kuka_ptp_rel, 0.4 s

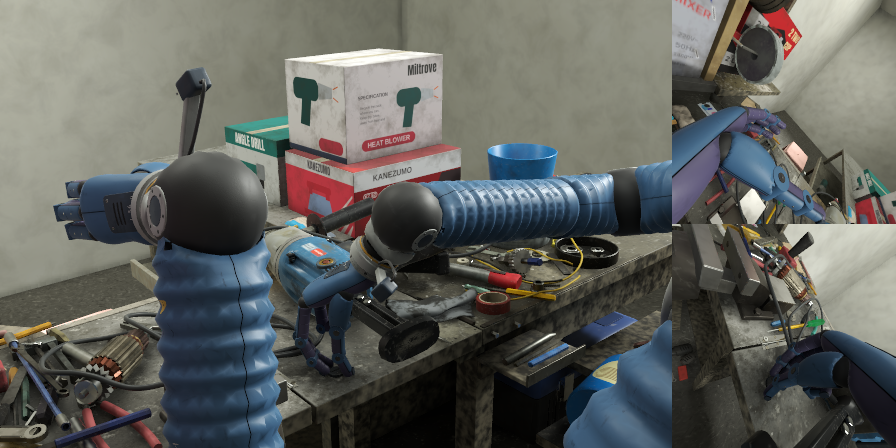R joints 74 16 -80 113 41 -82 58, 591 180 15, -1 -1 -100, 83 55 -2, 15, tips 15 25 144, 24 54 142, 6 55 142, -9 32 67. L joints 22 29 23 143 34 -85 102, 597 399 313, 78 -61 -17, -59 -79 15, 116, tips 15 27 139, 23 -111 142, 6 -111 142, -11 -111 137. Torso joints 277. Camera -88 666 510, 76 -56 -33, -60 -80 -4

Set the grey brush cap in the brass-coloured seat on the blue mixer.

R: PTP_REL {A1 0.48, A2 -0.10, A3 0.56, A4 0.21, A5 0.68, A6 -0.61, A7 -0.10}
R: GRIP(0.2)
R: SET_thumb({thumb_x -0.1, thumb_y 2.5, thumb_z 0.0})
R: SET_middle({middle_x 0.0, middle_y -1.0, middle_z -0.5})
R: SET_ring({ring_x 0.0, ring_y 1.4, ring_z -4.5})
